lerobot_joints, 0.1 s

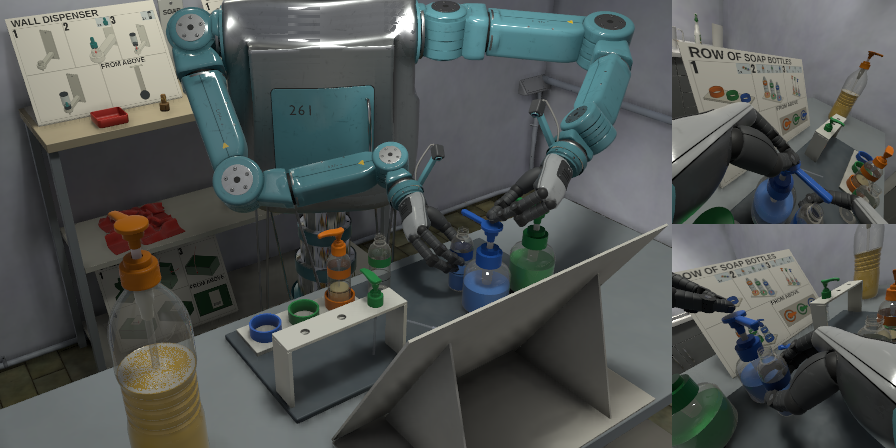R joints 46 -10 -87 90 -23 -82 143, 424 214 76, 42 72 -55, 87 -50 1, 31, tips 15 22 124, 24 69 125, 6 69 125. L joints 86 83 -96 112 133 -20 10, 479 257 179, 0 -82 -57, -100 0 0, 0, tips 19 -41 124, 17 -49 125, 6 -44 64. Torso joints 311. Base. Camera 1445 -40 707, -88 4 -48, 6 100 -2
{"right_j1.pos": 45.9, "right_j2.pos": -10.0, "right_j3.pos": -86.7, "right_j4.pos": 90.2, "right_j5.pos": -22.9, "right_j6.pos": -82.1, "right_j7.pos": 142.6, "right_grip.pos": 33, "right_thumb_x.pos": 14.8, "right_thumb_y.pos": 22.4, "right_thumb_z.pos": 124.3, "right_index_x.pos": 23.7, "right_index_y.pos": 68.6, "right_index_z.pos": 124.8, "right_middle_x.pos": 6.4, "right_middle_y.pos": 68.9, "right_middle_z.pos": 124.6, "left_j1.pos": 86.3, "left_j2.pos": 82.6, "left_j3.pos": -96.2, "left_j4.pos": 111.8, "left_j5.pos": 132.9, "left_j6.pos": -20.1, "left_j7.pos": 10.3, "left_grip.pos": 0, "left_thumb_x.pos": 18.9, "left_thumb_y.pos": -40.5, "left_thumb_z.pos": 123.9, "left_index_x.pos": 17.0, "left_index_y.pos": -49.0, "left_index_z.pos": 124.5, "left_middle_x.pos": 6.4, "left_middle_y.pos": -44.4, "left_middle_z.pos": 64.3, "t1.pos": 310.6, "forward.pos": 0.0, "left.pos": 0.0, "turn_left.pos": 0.0}

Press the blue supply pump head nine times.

{"right_j1.pos": 46.0, "right_j2.pos": -10.0, "right_j3.pos": -86.6, "right_j4.pos": 90.2, "right_j5.pos": -22.9, "right_j6.pos": -82.0, "right_j7.pos": 142.6, "right_grip.pos": 17, "right_thumb_x.pos": 17.4, "right_thumb_y.pos": 46.1, "right_thumb_z.pos": 118.0, "right_index_x.pos": 22.0, "right_index_y.pos": 55.3, "right_index_z.pos": 121.0, "right_middle_x.pos": 5.6, "right_middle_y.pos": 56.7, "right_middle_z.pos": 119.9, "left_j1.pos": 85.2, "left_j2.pos": 81.5, "left_j3.pos": -97.9, "left_j4.pos": 110.5, "left_j5.pos": 137.4, "left_j6.pos": -18.4, "left_j7.pos": 4.5, "left_grip.pos": 0, "left_thumb_x.pos": 19.6, "left_thumb_y.pos": -68.5, "left_thumb_z.pos": 109.9, "left_index_x.pos": 22.4, "left_index_y.pos": -22.7, "left_index_z.pos": 110.1, "left_middle_x.pos": 6.4, "left_middle_y.pos": -44.9, "left_middle_z.pos": 63.8, "t1.pos": 310.7, "forward.pos": 0.0, "left.pos": -0.1, "turn_left.pos": 0.0}
